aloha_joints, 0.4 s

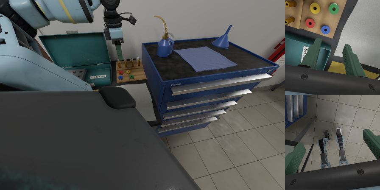R joints 155 21 -84 73 -63 115 -120, 499 -118 345, 1 0 -100, 0 -100 0, 110. L joints 57 109 -13 112 111 -96 -2, 355 508 166, 0 0 -100, -32 -95 0, 42. Torso joints 356. Base. Head 54 49. Camera 177 63 394, 38 54 -75, 81 -58 0
[0.998, 1.899, -0.235, 1.958, 1.934, -1.677, -0.033, 0.38, 2.697, 0.358, -1.459, 1.268, -1.106, 2.006, -2.095, 1.00, 0.356, 0.000, 0.000, 0.000, 0.950, 0.852]

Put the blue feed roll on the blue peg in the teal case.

[1.138, 1.932, -0.578, 2.005, 1.863, -1.492, -0.198, 0.38, 2.695, 0.358, -1.459, 1.269, -1.107, 2.005, -2.095, 1.00, 0.357, 0.000, 0.000, 0.000, 0.950, 0.851]
